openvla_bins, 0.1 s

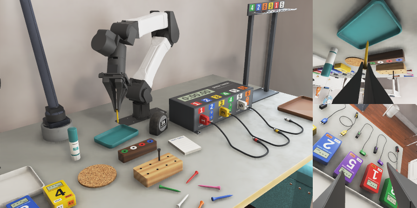R -390 147 604, 59 70 -40, -27 -29 -92, 75. L -124 14 969, -2 97 -26, 100 0 -7, 8. Camera 462, -2 -93 -36

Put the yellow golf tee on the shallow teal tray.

128 128 128 128 128 128 255 128 130 133 129 125 125 11
